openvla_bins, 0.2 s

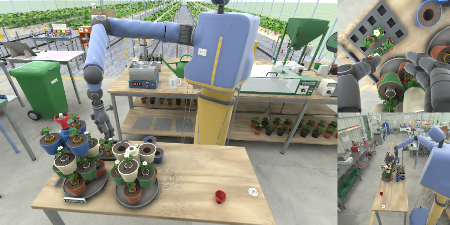R -375 122 1041, -1 84 55, 73 38 -57, 52, tips 0 -38 177, 15 37 179, -15 37 178. Base. Camera 895, 1 -84 -54

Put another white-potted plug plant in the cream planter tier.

102 143 149 127 141 135 88 128 128 128 128 128 128 128 128 128 128 128 128
